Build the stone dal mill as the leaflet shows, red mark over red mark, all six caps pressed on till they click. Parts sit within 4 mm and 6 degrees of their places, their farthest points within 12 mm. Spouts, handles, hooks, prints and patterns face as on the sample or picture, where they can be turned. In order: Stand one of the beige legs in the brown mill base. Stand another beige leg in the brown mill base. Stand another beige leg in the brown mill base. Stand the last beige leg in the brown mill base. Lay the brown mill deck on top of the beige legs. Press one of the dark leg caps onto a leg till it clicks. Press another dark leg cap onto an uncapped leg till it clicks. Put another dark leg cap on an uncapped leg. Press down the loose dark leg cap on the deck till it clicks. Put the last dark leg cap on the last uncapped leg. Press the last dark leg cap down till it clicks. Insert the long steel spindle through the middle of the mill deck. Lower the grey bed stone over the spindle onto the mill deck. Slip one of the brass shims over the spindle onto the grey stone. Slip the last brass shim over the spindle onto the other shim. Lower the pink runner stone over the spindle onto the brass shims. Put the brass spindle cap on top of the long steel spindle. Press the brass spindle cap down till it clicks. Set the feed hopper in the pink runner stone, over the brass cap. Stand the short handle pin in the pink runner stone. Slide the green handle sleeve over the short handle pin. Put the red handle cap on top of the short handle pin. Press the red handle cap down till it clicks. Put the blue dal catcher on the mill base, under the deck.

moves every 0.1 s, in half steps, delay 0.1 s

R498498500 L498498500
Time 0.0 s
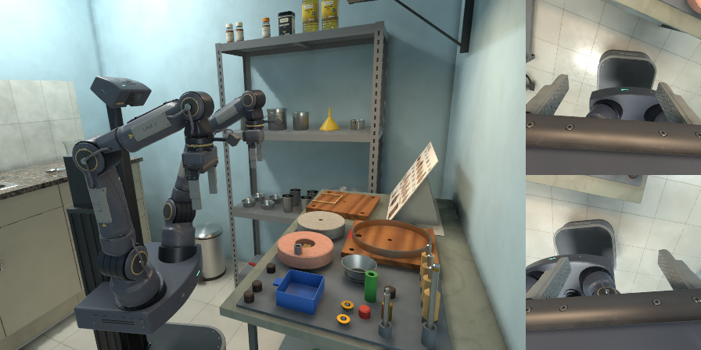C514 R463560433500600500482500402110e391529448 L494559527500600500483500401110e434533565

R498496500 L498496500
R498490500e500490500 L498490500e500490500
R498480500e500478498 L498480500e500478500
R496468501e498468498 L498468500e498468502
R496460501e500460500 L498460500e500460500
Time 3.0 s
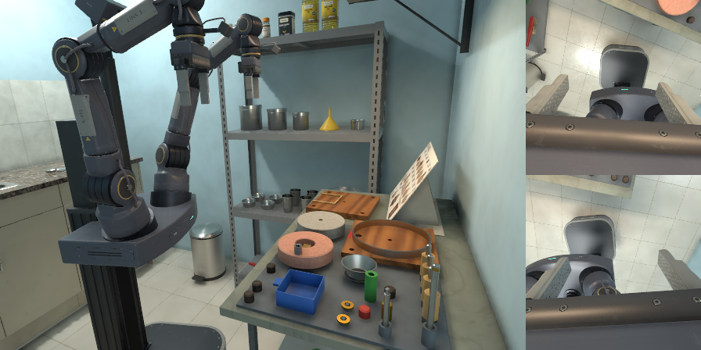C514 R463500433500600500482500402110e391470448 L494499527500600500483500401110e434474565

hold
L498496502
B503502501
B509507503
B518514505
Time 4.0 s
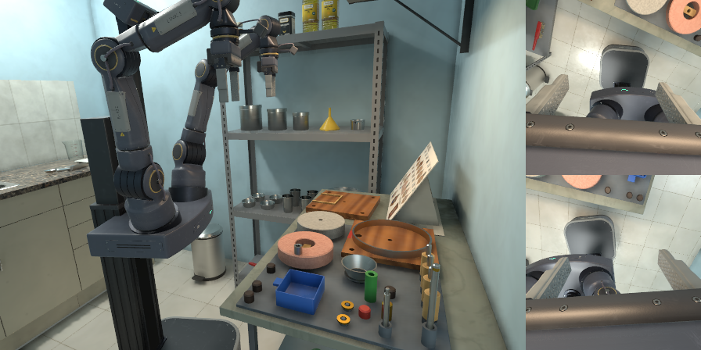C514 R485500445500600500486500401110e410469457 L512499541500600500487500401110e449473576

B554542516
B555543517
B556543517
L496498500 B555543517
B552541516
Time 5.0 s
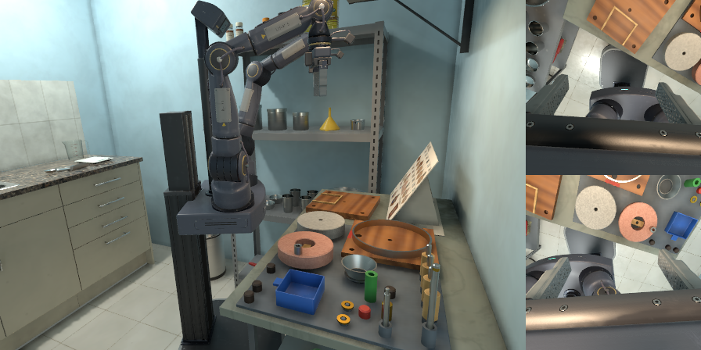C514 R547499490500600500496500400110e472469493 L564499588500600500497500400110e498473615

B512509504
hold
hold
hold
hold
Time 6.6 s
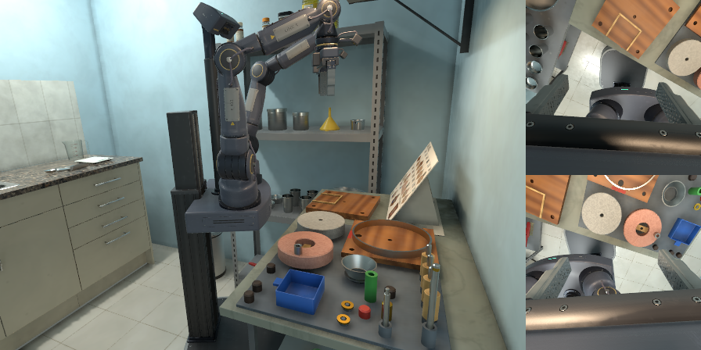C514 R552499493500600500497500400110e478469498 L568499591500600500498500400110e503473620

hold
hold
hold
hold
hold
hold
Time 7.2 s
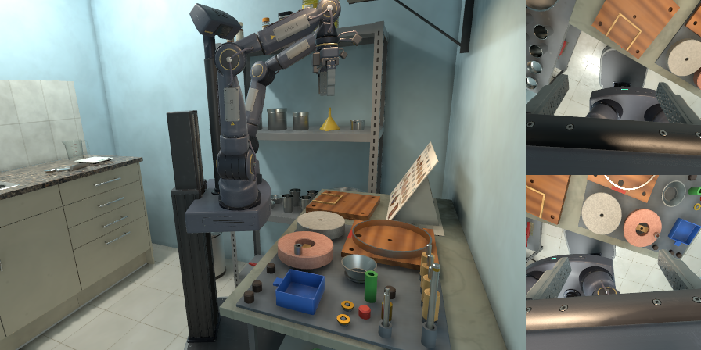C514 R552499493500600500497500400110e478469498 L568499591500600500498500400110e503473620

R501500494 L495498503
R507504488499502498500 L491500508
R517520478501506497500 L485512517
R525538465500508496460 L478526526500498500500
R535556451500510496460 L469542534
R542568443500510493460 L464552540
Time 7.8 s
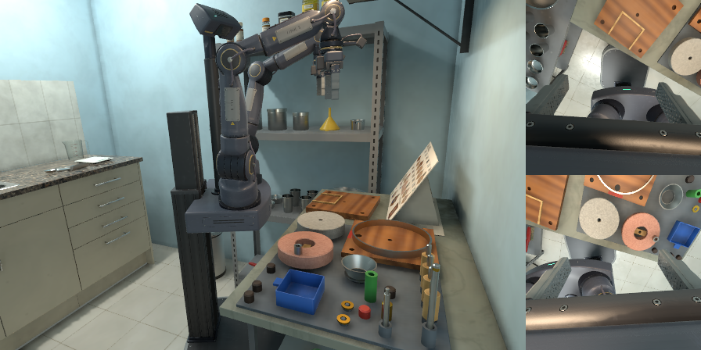C514 R555504489502600500494500400110e480469498 L566501594500600500499500400110e499472623

R545576440499512491460 L460560545500498500500
R547578437499512491460 L457566549
R546576438497512492464 L457566549500498500500
R547578437497512492500 L457568549
R547578437499512491500 L457568549500498500500
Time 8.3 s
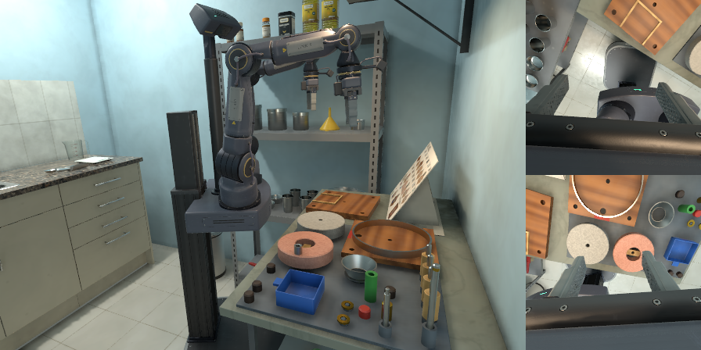C514 R567523473507600499484500401068e489470500 L556518606500600500500500400110e485472634

R549578436499514491500 L457568549
R547578437497514492500e573522506 L457566549500498500500
R549578436496512490500e577528501 L456568550500498500500
R549578436496512490500 L457568549500496500500
R548578434496512490500 L456568550
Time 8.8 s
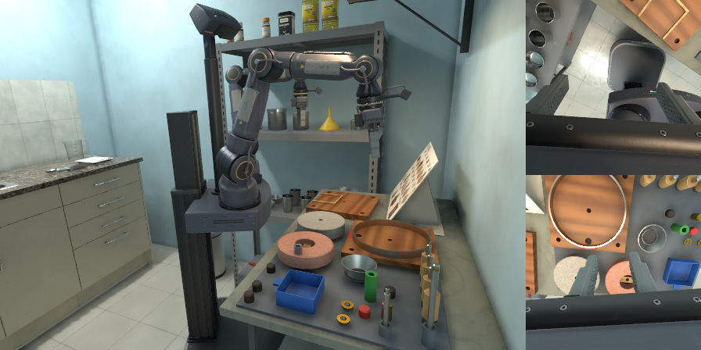C514 R580544457513599496473500404039e507475501 L546536618500600500502500400110e471475641

R547576437497512492500 L457566549
R550578433497512492500 L456568550500498500500
R549576436497512492500 L457566549
R549578436496512490500 L457566549500498500500
R547578437496512490500 L459566547502498499500
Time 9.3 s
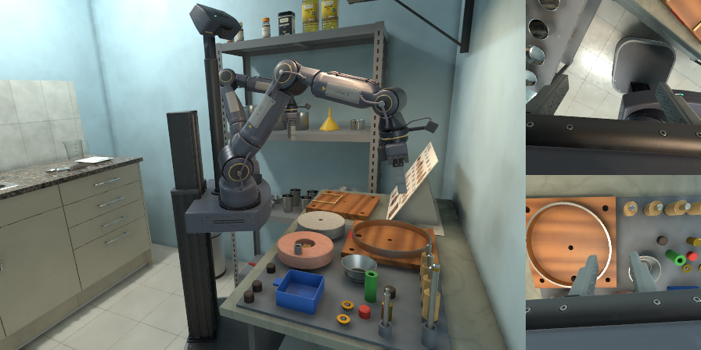C514 R593564440518598493463500407039e526486495 L535554631500600500504500400110e459478643

R547576439497512492500 L463564543
R540570448498510494500e551562472 L471556533500498500500
R530560462497508495500e539552480 L479546523500498500500
R517546478e525536487 L487534513
R508530490498502497500 L493522507
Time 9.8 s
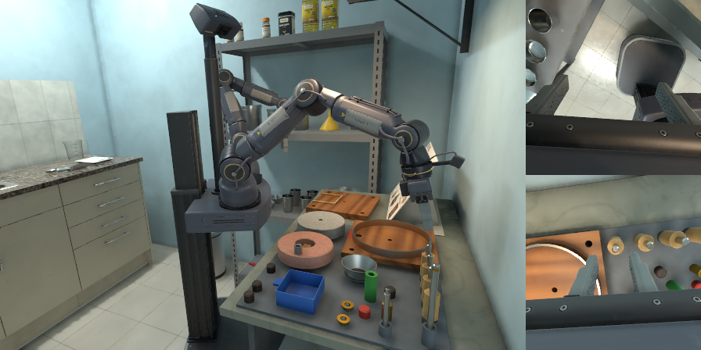C514 R603583426522597489454500411039e539501486 L527569640500600500505500400110e455478642

L497508502
R500502500
hold
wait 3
R496496500
L496498500
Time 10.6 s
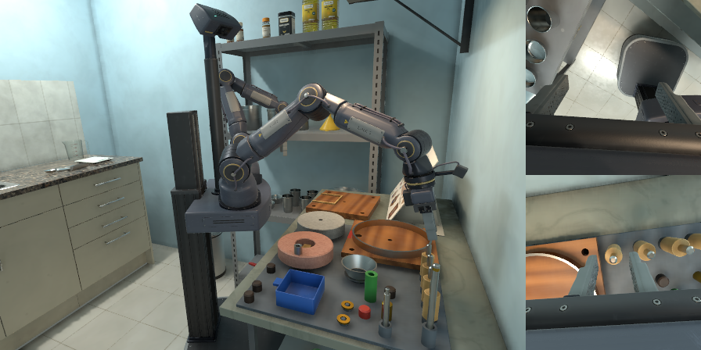C514 R604587424523597488453500412039e541504485 L526572641500600500506500400110e456478642

hold
hold
R498498501 L498500501
hold
R498502501
R498510501
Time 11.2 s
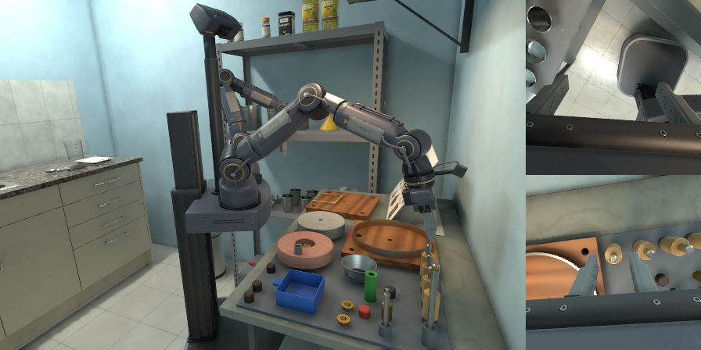C514 R604587424523597488453500412039e540503486 L526572641500600500506500400110e456478642

R498524501502502499500
R499536503
R499546503
R499548503
R500548500500500500500
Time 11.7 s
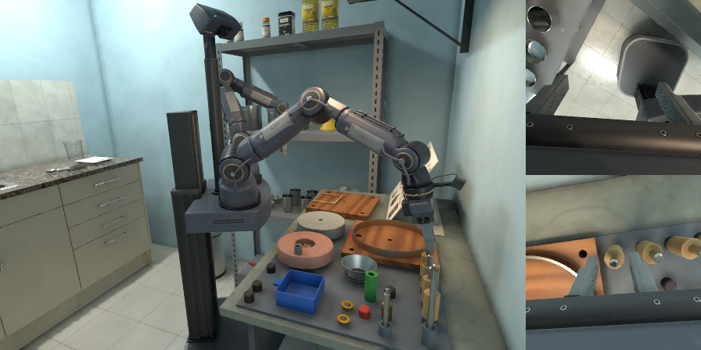C514 R605596425523597488453501412039e542506485 L526572641500600500506500400110e456478642

R497550499
R498546501
R498540501
R497530499
R497520499
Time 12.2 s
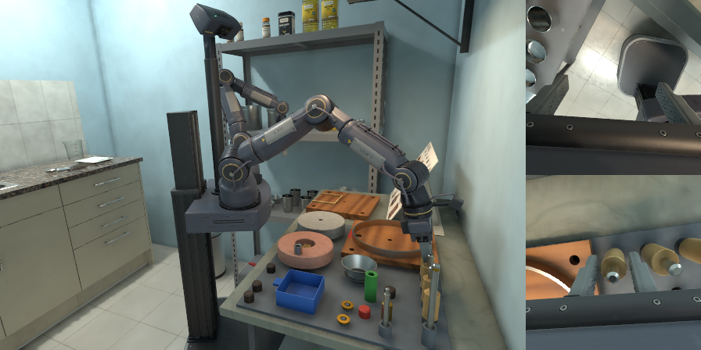C514 R604608425523597488453500412039e545512483 L526572641500600500506500400110e456478642

R498512501
hold
hold
R497498499500500500461
hold
R498498501
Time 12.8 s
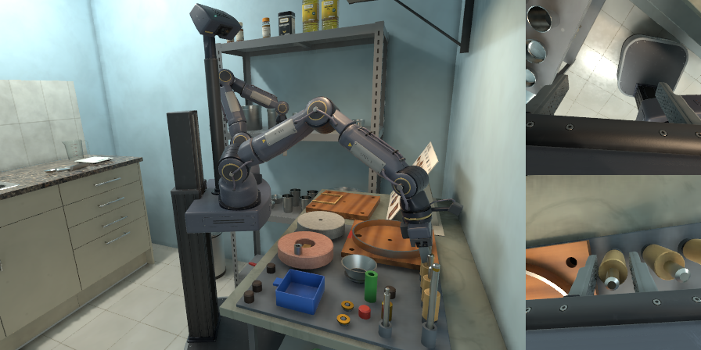C514 R604610425523597488453501412039e546514482 L526572641500600500506500400110e456478642

hold
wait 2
R497496499
R497486499
R498474501
R498450504
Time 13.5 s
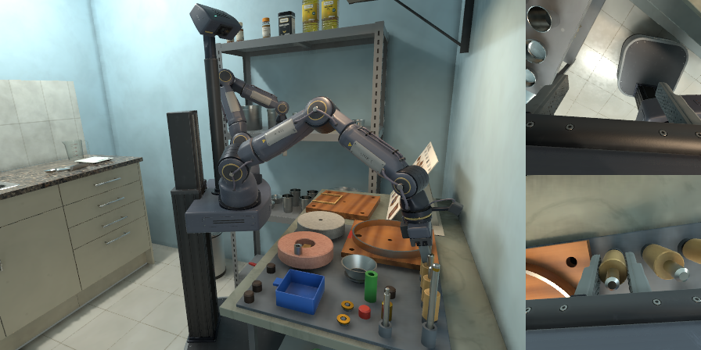C514 R604609425523597488453501412029e545513482 L526572641500600500506500400110e456478642

R498432511500498500500e488468522
R497422533500496500500
R497424559500494500500
R494438584500494500500
R492456602500492500500
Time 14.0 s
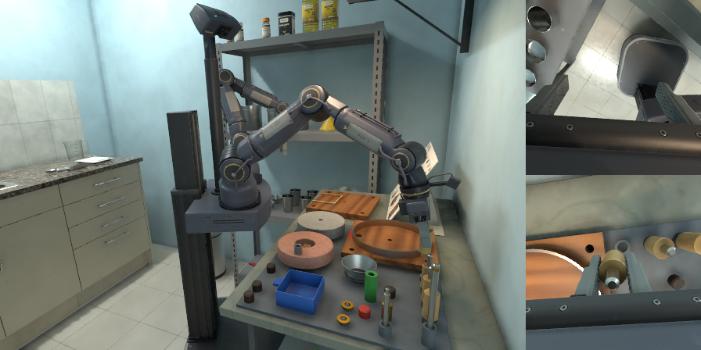C514 R604594431523597489455501411029e541503489 L526572641500600500506500400110e456478642

R494468613500490500500
R497476614501488502500
R498482613501490502500e478472566
R499486614500490500500e480478570
R503492619500488500500
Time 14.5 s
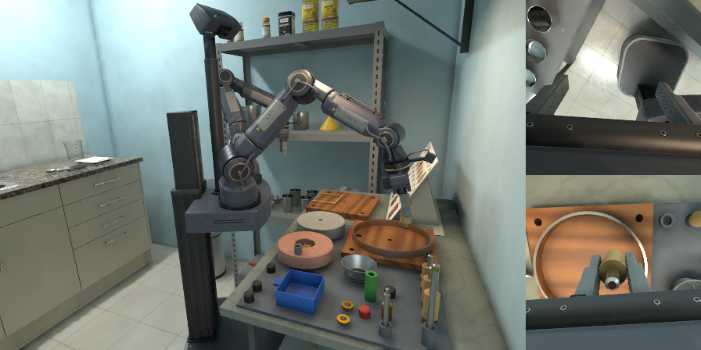C514 R603585459524597491462500407029e533491505 L526572641500600500506500400110e456478642

R502496615500488500500
R505502615500488500500
R507504614500490500500
R509508615501490502500
R509510615500490500500e495512563
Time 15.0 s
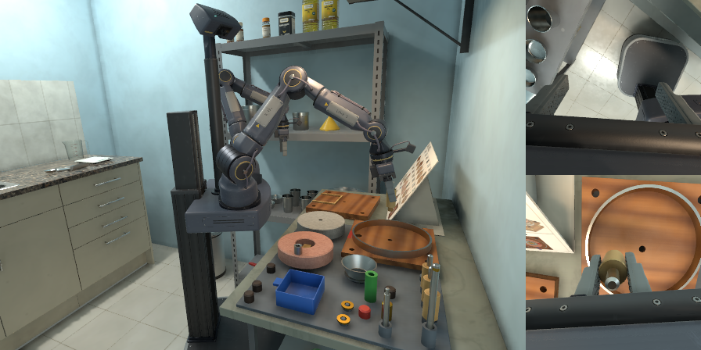C514 R605585489525597493472500404029e529488521 L526572641500600500506500400110e456478642

R513512613500488500500e498516563
R514514612500488500500
R515516613502490499500
R517518612502490499500
R520516613502490499500
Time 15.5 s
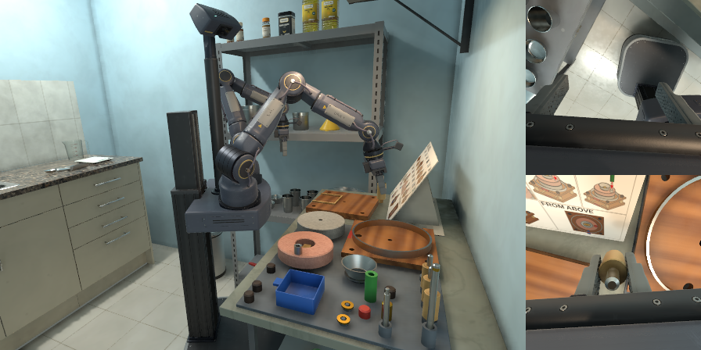C514 R609589518525597495481500402029e528492536 L526572642500600500506500400110e456478642

R522516609500488500500
R523516611500488500500e506544553
R524516613500490500500e508548554
R527512609502490499500e510550546
R529510609502488499500
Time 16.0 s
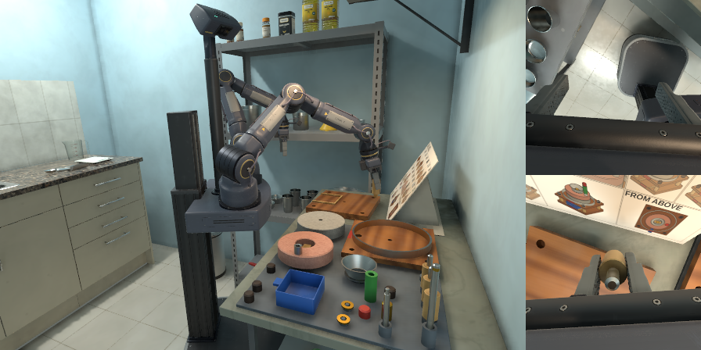C514 R615594548525597497490499400029e529502550 L526572642500600500506500400110e456478642

R531512604502490499500
R531510601502490499500
R526514585502492499500
R519518564499494498500
R511522536500496500500
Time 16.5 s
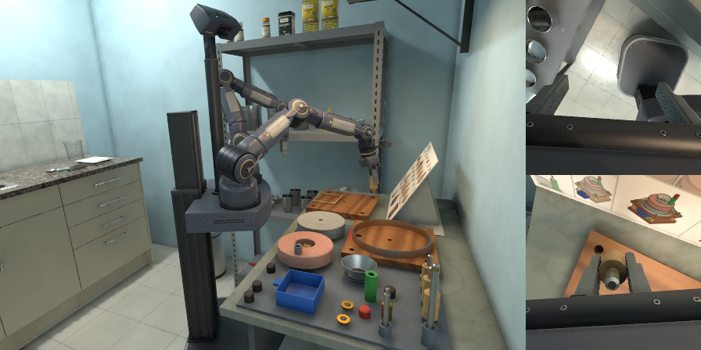C514 R622597574525597500499500400029e534517557 L526572642500600500506500400110e456478642

R504522517
R499512503502498499500
hold
hold
hold
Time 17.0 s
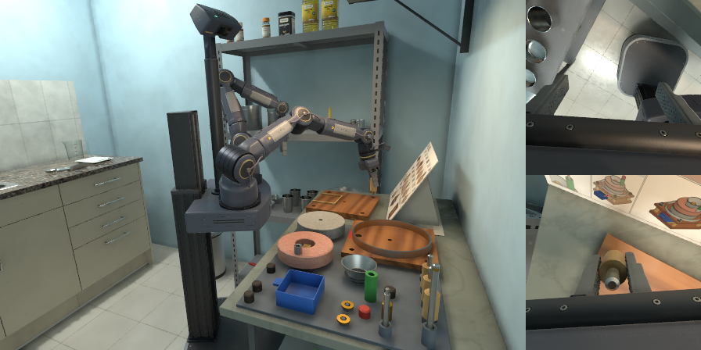C514 R624602580526597500501500400029e536523559 L526572642500600500506500400110e456478642

R499498498
R499502498
R498510497
R498516497
R496516498
R496514498
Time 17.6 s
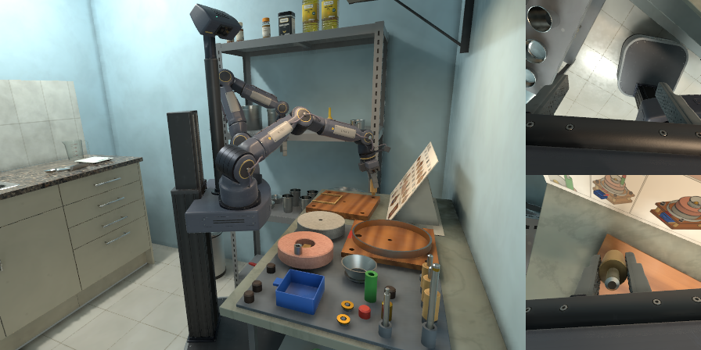C514 R624604580526597500502500400029e537524559 L526572642500600500506500400110e456478642

R499514498
R499514498
R499516498
R496518498
R498526497
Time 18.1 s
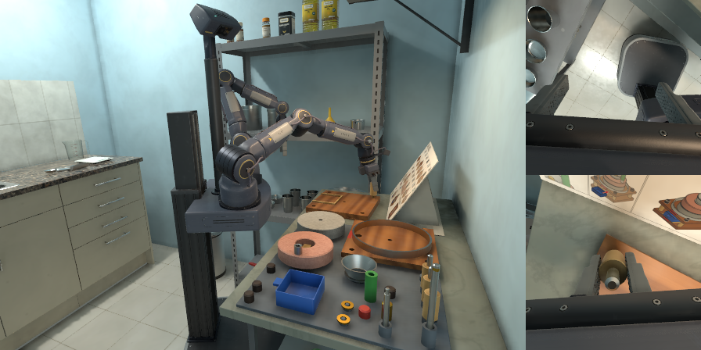C514 R624607580526597500502500400029e537525559 L526572642500600500506500400110e456478642

R498528497
R498530497
R496526498
hold
R496520498
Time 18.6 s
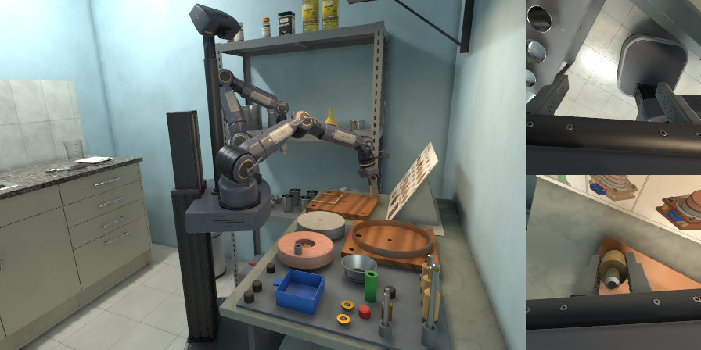C514 R624610580527596500502500400029e538527559 L526572642500600500506500400110e456478642

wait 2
R496514498
R494508499
R494502499
R496498500499502503513
hold
R496496500501500502500
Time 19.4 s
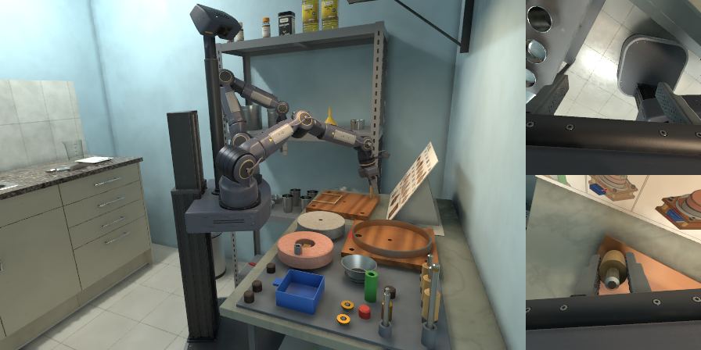C514 R624610580526597500501500400029e538527559 L526572642500600500506500400110e456478642

hold
hold
R496498498
R498498497
R498488497
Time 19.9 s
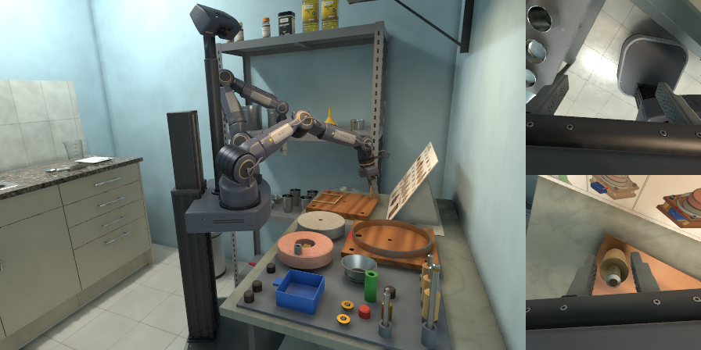C514 R624610580525597500501500400042e538527559 L526572642500600500506500400110e456478642

R497474499
R497452499
R499432498e490476499
R500414496
R496410490
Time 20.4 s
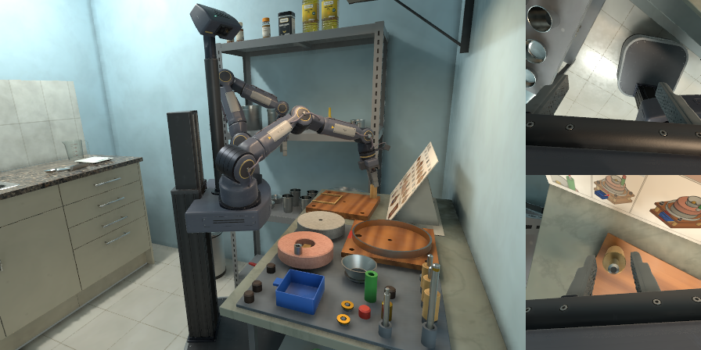C514 R624599580526597500501500400042e536523559 L526572642500600500506500400110e456478642

R493420467498502501500
R488440441499506503497
R485464413499508503500
R481486396499508503500
R479498385499510503500
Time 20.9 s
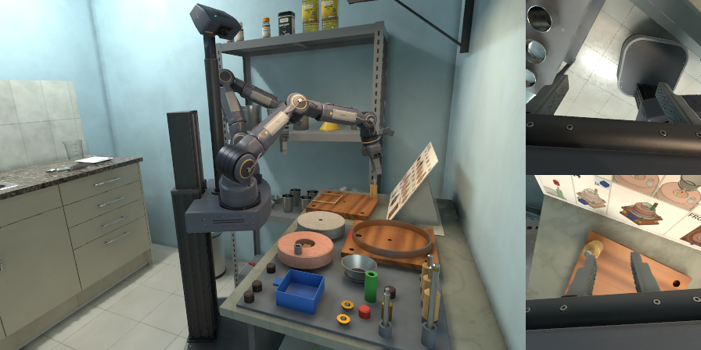C514 R622584567524597499497500400042e533510554 L526572642500600500506500400110e456478642

R480500387500510504500e495464465
R481498384500510504500
R482498386499510503500
R480498383499510503500
R481500384499510503500
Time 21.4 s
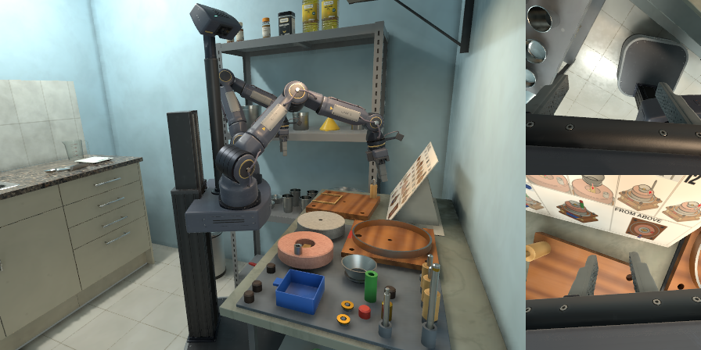C514 R617584538521598497489500401039e531500544 L526572642500600500506500400110e456478642

R480500387500510504500
R479498385500510504500e508486452
R480498383499510503500e508488452
R481498384501510502500e510490449
R481500384502510503500e512494445
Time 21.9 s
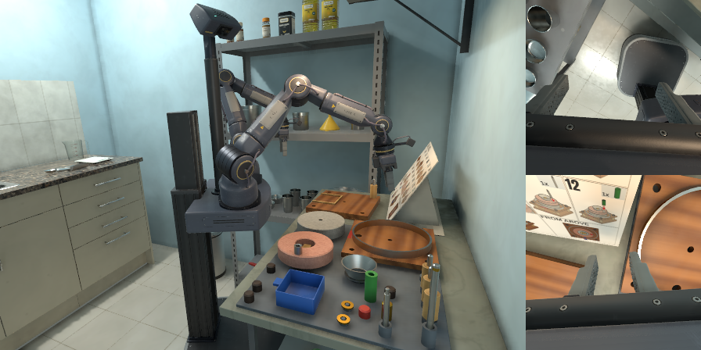C514 R613584508518598496480500402039e532494531 L526572642500600500506500400110e456478642

R480500387500510504500
R481500389499510503500
R481498389499510503500
R479498385501510502500
R479498385502510503500
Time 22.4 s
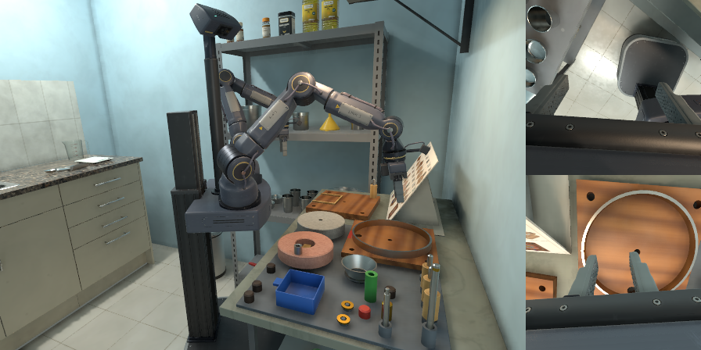C514 R608584479515599495471500404039e535493516 L526572641500600500506500400110e456478642

R480498387502510503500e516516443
R482498386499510503500
R481500389499508503500
R481498384499510503500
R481498389501510502500
